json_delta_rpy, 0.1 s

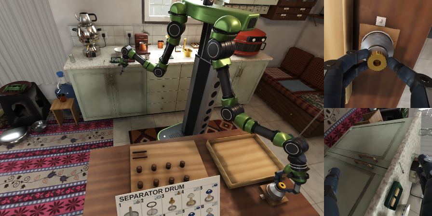R 445 -648 151, 50 -60 -62, 40 -47 79, 126, tips 0 -75 146, 12 74 147, -12 74 147. L 100 844 110, 0 0 -100, 25 97 0, 28, tips 0 23 146, 12 -22 147, -12 -22 147. Base. Camera 862 849 902, -43 -64 -64, -86 51 6

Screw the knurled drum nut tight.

{"left": {"position": {"x": -0.1, "y": -1.1, "z": 0.0}, "rotation": {"roll": -0.5, "pitch": -0.1, "yaw": -8.7}, "grip": 0.09, "thumb": {"thumb_x": 0.0, "thumb_y": -3.9, "thumb_z": -0.9}, "index": {"index_x": 0.0, "index_y": 2.3, "index_z": -0.1}, "middle": {"middle_x": 0.0, "middle_y": 3.3, "middle_z": 0.0}}}
